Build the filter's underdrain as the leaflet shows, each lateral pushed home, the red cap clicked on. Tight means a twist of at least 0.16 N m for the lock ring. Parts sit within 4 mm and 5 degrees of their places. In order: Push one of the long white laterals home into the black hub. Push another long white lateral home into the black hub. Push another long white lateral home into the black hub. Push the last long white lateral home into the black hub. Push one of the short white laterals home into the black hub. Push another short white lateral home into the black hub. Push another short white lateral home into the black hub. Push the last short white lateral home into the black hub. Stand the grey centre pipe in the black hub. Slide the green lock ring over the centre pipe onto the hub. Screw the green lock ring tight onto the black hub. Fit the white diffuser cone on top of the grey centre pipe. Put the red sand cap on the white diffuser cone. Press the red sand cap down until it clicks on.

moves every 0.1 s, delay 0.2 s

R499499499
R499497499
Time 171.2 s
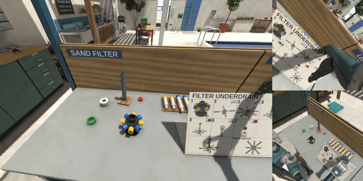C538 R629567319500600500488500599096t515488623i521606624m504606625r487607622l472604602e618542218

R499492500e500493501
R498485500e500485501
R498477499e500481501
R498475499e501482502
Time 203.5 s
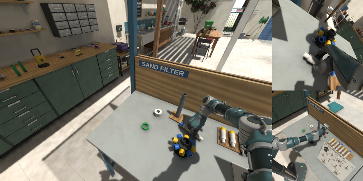C538 R593658344500600501421501438022t515529624i524565625m506565625r490540562l479540556e595575290

R453474507506522504500r500501497l500500498
R447488508507525505500
R449500508507524504500l500501498
R456508507506521503500r499501499e505500493
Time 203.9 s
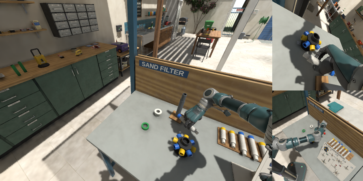C538 R580643347498600507410501456022t515529624i524565625m506565625r491541558l479540553e604566283

R468513505505515502500
R480515503504509501500
R490514500502504501500i498486496r500501499l500501500
R496507499501502501500
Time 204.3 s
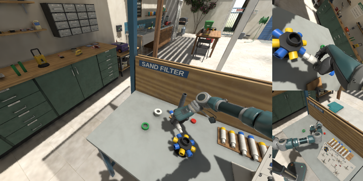C538 R563644351497599516401500484022t515529624i524565625m506565625r490542557l478541551e607565279

R499502499
hold
hold
hold
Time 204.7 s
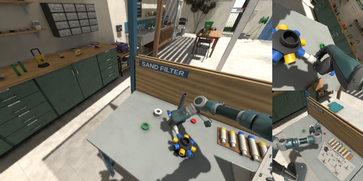C538 R561648352497598517401499488022t515529624i524565625m506565625r490543556l478542551e606567279

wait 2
R498499497502500500500
R498499495503500500500
R499499494
R500499495
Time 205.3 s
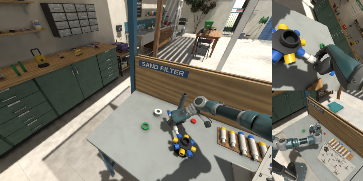C538 R561648351497598519401499488022t515529624i524565625m506565625r490543556l478542551e606567278

R501498497
R501497498
R499499498497499499500
R498502497494497498500
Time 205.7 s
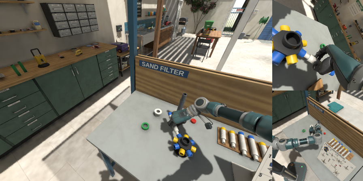C538 R561648350497598520401499488022t515529624i524565625m506565625r490543556l478542551e608566277

R497504496491495498500
R497505494489494497500
R498504489490495498500
R500502487494497498500
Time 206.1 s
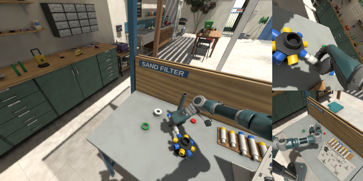C538 R561649349498599510401500483022t515529624i524565625m506565625r490543556l478542551e606567280

R501501488
R500500492
R500500496500500500500
hold
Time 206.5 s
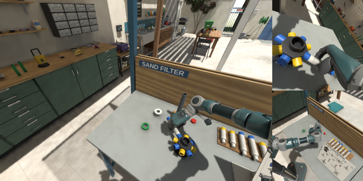C538 R561650345500600503402500479022t514529624i523565625m506565625r490543556l478542551e604568282

hold
Rt503521493i499490497m500490496
Rt501507498i500496499m500496499
Rt500499500i500501500m500501500
Rt500499500i500501500
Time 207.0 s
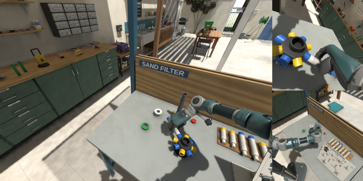C538 R561650345500600503402500479022t514528624i524565625m506566625r490543556l478542551e604568281

Rt500499500i500502500m500502500
Rt501499500i500502500m500502500
Rt501498500i500503500m500503500
Ri500502500m500502500
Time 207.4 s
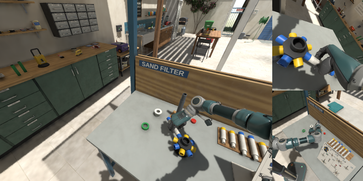C538 R561651344500600503402500479027t514526624i524567625m506568626r490543556l478542551e604568281

R498497500r500498503l500500502
R499489499r500498506l501498505
R499477499m500499500r500498506l500499503e503490499
R499460499r500500502l501498505e506484495
R499445499r500500502e508481491
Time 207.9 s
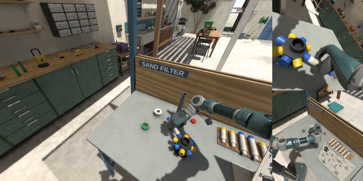C538 R561648344500600503402500479030t514524624i524570625m506570626r490541560l478541554e605567281

R499437499r500500502e508481490
R499435499l500500502e506482493
R499434499r500500502
R499433499r500500502
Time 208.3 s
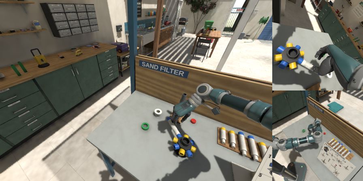C538 R561627345500600503402500479030t514524624i524570625m506569626r490540563l479539558e608560277

R499434499r500500502
R499437499
R499445499e497484503
R498455499
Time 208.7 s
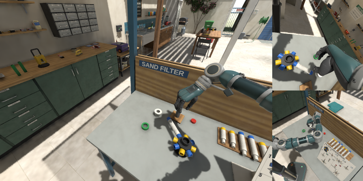C538 R561600345500600503402500479030t514524624i524570625m506569626r490540566l479539559e609554275

R499470499
R499483498
R499493498
hold
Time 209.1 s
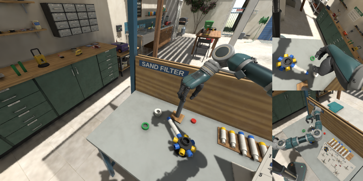C538 R561584345500600503402500479030t514524624i524570625m506569626r490540566l479539559e608548276

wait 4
R499500499
hold
R499500499
hold
hold
hold
B500498500
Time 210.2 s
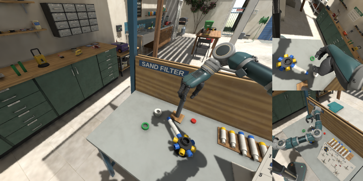C538 R561583345500600503402500479030t514524624i524570625m506569626r490540566l479539559e608548276

B499494500
B497488500
B496482500
B495475500
B494469500
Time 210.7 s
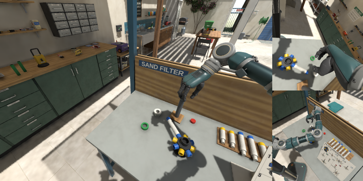C538 R561583345500600503402500479030t514524624i524570625m506569626r490540566l479539559e609548276

B493464500
B492460500
B491456500
B490453500
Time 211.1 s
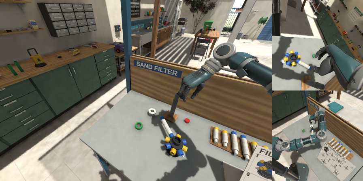C538 R562583345500600503402500479030t514524624i524570625m506569626r490540566l479539559e609548276

B490452500
B490451500
B490450500
B490450500
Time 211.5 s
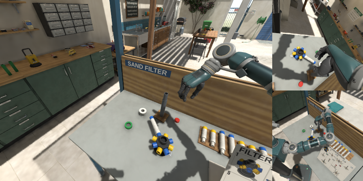C538 R561583345500600503402500479030t514524624i524570625m506569626r490540566l479539559e608548276

B490451500
B490453500
B491456500
B492460500
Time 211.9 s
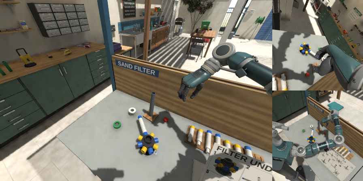C538 R561583345500600503402500479030t514524624i524570625m506569626r490540566l479539559e608548276

B493465500
B493470500
B495476500
B496482500
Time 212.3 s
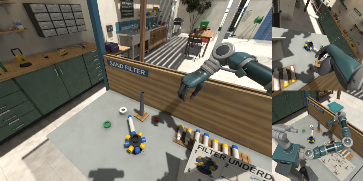C538 R561583345499600503402500479030t514524624i524570625m506569626r490540566l479539559e607548276

B498488500
B499494500
hold
hold
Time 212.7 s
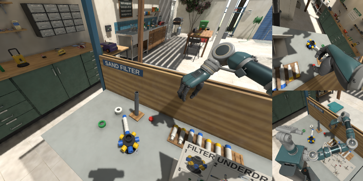C538 R560583345499600503402500479030t514524624i524570625m506569626r490540566l479539559e607548277

hold
hold
hold
hold
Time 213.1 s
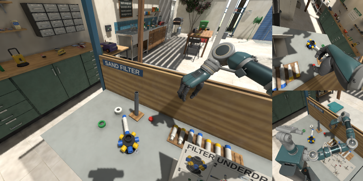C538 R561583345500600503402500479030t514524624i524570625m506569626r490540566l479539559e608548276

hold
hold
R504505495500502500500
R512512490500505500500
R524523481500509500500
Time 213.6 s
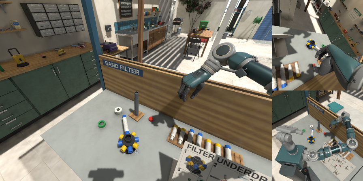C538 R561583345500600503402500479030t514524624i524570625m506569626r490540566l479539559e608548276

R533532475500512500500
R540539471499514500500
R542541470499515500500
R543543469500516500500
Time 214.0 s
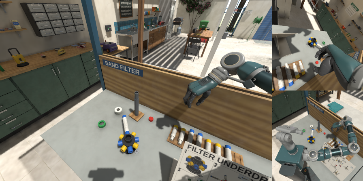C538 R570591338500600502400500490030t514524624i524570625m506569626r490540566l479539559e614552265

R543543469500516500500
R543543469500516500500
R543543470499515500500
R542543470499515500500e502504466
